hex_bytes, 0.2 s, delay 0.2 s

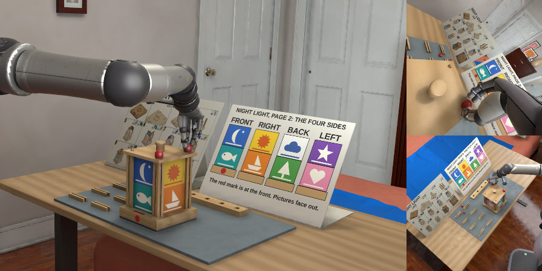R -29 314 1461, 1 100 0, 31 -1 95, 21, tips 12 21 104, 21 54 105, 5 55 105, -8 36 47. Base. Camera 526, 1 20 98, 100 -4 0

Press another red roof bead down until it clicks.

800800800800800800BB880080080080080080080080880D8017FD81D800800800
